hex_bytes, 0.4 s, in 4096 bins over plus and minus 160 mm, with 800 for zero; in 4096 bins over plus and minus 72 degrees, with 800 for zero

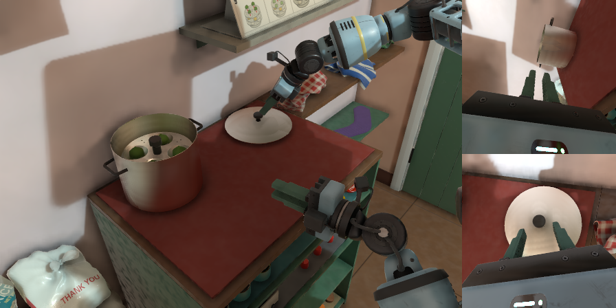R 85 609 1045, -53 83 20, 36 0 93, 54. L 72 518 560, -81 1 59, 1 100 -1, 16. Base. Camera 699, -3 60 80, 100 4 0

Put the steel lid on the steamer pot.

80681487B800800800813800800800800800800DBB800800800
